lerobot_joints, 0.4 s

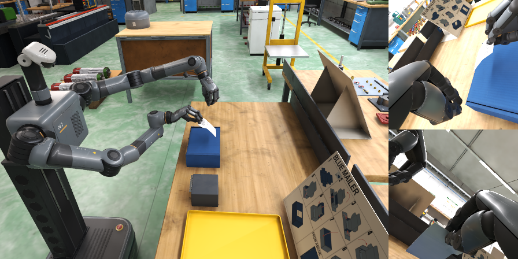R joints 65 -2 -70 61 -38 -76 97, 671 198 203, 86 -4 -50, 50 -1 86, 0, tips 16 40 123, 24 52 125, 6 53 124, -13 47 120. L joints 71 59 -42 56 98 -78 -37, 716 355 215, 1 0 -100, -69 72 -1, 0, tips 17 -40 123, 24 -52 124, 6 -50 124, -13 -52 121. Torso joints 574. Base. Camera 739 -913 843, -7 84 -53, 100 6 -4
{"right_j1.pos": 65.1, "right_j2.pos": -2.1, "right_j3.pos": -69.8, "right_j4.pos": 60.9, "right_j5.pos": -38.3, "right_j6.pos": -75.5, "right_j7.pos": 96.7, "right_grip.pos": 0, "right_thumb_x.pos": 16.5, "right_thumb_y.pos": 40.0, "right_thumb_z.pos": 122.9, "right_index_x.pos": 23.9, "right_index_y.pos": 51.5, "right_index_z.pos": 124.8, "right_middle_x.pos": 5.6, "right_middle_y.pos": 52.9, "right_middle_z.pos": 124.3, "right_ring_x.pos": -12.6, "right_ring_y.pos": 46.8, "right_ring_z.pos": 119.8, "left_j1.pos": 71.4, "left_j2.pos": 59.5, "left_j3.pos": -42.4, "left_j4.pos": 56.2, "left_j5.pos": 98.3, "left_j6.pos": -77.6, "left_j7.pos": -37.1, "left_grip.pos": 0, "left_thumb_x.pos": 16.5, "left_thumb_y.pos": -40.2, "left_thumb_z.pos": 123.2, "left_index_x.pos": 23.9, "left_index_y.pos": -51.5, "left_index_z.pos": 124.5, "left_middle_x.pos": 5.6, "left_middle_y.pos": -50.0, "left_middle_z.pos": 124.1, "left_ring_x.pos": -13.0, "left_ring_y.pos": -51.7, "left_ring_z.pos": 121.0, "t1.pos": 574.3, "forward.pos": 0.0, "left.pos": 0.0, "turn_left.pos": 0.0}

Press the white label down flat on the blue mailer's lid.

{"right_j1.pos": 65.7, "right_j2.pos": -2.3, "right_j3.pos": -71.8, "right_j4.pos": 59.5, "right_j5.pos": -37.5, "right_j6.pos": -76.8, "right_j7.pos": 99.4, "right_grip.pos": 0, "right_thumb_x.pos": 19.0, "right_thumb_y.pos": 51.5, "right_thumb_z.pos": 118.8, "right_index_x.pos": 23.1, "right_index_y.pos": 42.8, "right_index_z.pos": 121.2, "right_middle_x.pos": 5.6, "right_middle_y.pos": 48.2, "right_middle_z.pos": 122.0, "right_ring_x.pos": -12.9, "right_ring_y.pos": 46.5, "right_ring_z.pos": 119.7, "left_j1.pos": 71.3, "left_j2.pos": 59.1, "left_j3.pos": -42.7, "left_j4.pos": 57.1, "left_j5.pos": 98.0, "left_j6.pos": -77.0, "left_j7.pos": -36.0, "left_grip.pos": 0, "left_thumb_x.pos": 17.4, "left_thumb_y.pos": -42.9, "left_thumb_z.pos": 122.4, "left_index_x.pos": 23.8, "left_index_y.pos": -49.2, "left_index_z.pos": 123.6, "left_middle_x.pos": 5.6, "left_middle_y.pos": -49.6, "left_middle_z.pos": 123.9, "left_ring_x.pos": -13.4, "left_ring_y.pos": -51.6, "left_ring_z.pos": 121.0, "t1.pos": 573.3, "forward.pos": -0.1, "left.pos": 0.0, "turn_left.pos": 0.0}
